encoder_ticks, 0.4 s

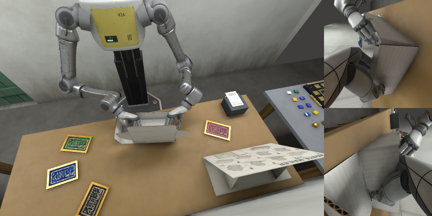R joints 22 25 -56 108 12 -40 -35, 576 26 23, 72 8 -69, -6 100 6, 2, tips 17 41 134, 24 60 136, 6 57 135, -11 56 131. L joints 6 27 -4 113 64 -66 -93, 603 254 54, 70 -10 -70, 8 99 -6, 16, tips 16 -37 132, 25 -70 134, 6 -68 134, -11 -66 131. Torso joints 833. Base. Camera 983 130 877, -55 8 -83, 14 99 0
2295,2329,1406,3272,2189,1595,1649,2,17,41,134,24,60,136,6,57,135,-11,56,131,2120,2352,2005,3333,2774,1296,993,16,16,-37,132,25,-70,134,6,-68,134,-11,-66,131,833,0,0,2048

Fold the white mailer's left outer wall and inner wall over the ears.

2339,2321,1415,3317,2281,1468,1709,14,16,33,134,24,69,135,7,67,135,-11,66,131,2079,2341,2018,3317,2818,1384,839,0,14,-47,130,24,-60,133,6,-64,134,-11,-64,131,833,0,0,2048
